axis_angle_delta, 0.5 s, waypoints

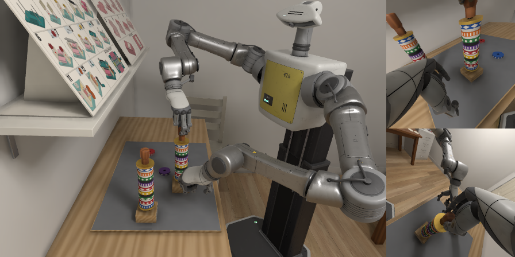R 551 1 1139, 0 -1 -100, 4 100 -2, 22, tips 15 32 134, 26 69 135, 6 70 135, -11 45 61. L 549 141 965, -24 -25 -94, -79 61 4, 38, tips 13 -13 128, 16 -89 130, 7 -47 80, -11 -44 71. Base. Camera 883 816 1569, -38 -82 -44, -92 40 5

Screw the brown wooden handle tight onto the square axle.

right position: -0.2 0.1 0.0; rotation: 0.01 -0.01 -1.00 48.8; gripper: 0.7; thumb: 0.0 1.3 -0.4; index: -0.1 -0.6 -0.2; middle: 0.0 -0.7 -0.2; ring: 0.0 0.0 -0.1
left position: 0.0 0.0 0.0; gripper: 3.9; thumb: 0.0 0.1 0.1; middle: 0.0 0.0 0.0; ring: 0.0 0.0 0.0
base: 0.0 0.0 0.0
